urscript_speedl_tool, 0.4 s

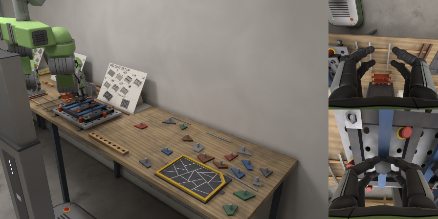R -592 771 1880, 0 100 0, 79 0 -61, 13, tips 19 -15 144, 18 14 144, -18 16 145, -18 -16 145. L -923 718 1941, 0 100 -1, -76 0 65, 39, tips 18 27 146, 18 -28 146, -18 -27 146, -18 27 146. Base. Camera 873, 0 41 91, 100 0 0

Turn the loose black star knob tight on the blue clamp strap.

speedl(in_tool([0.001, 0.000, 0.001, 0.00, 0.01, 2.10]), a=5) # right
rq_move(255) # right
set_thumb([0.000, 0.004, -0.003]) # right
set_index([0.000, -0.005, -0.004]) # right
set_middle([0.000, -0.004, -0.004]) # right
set_ring([0.000, 0.004, -0.004]) # right
speedl(in_tool([0.000, 0.000, 0.000, 0.00, 0.00, 0.00]), a=5) # left
rq_move(178) # left
set_thumb([0.000, 0.000, 0.000]) # left
set_index([0.000, 0.000, 0.000]) # left
set_middle([0.000, 0.000, 0.000]) # left
set_ring([0.000, 0.000, 0.000]) # left
set_base([0.000, 0.000, 0.000])
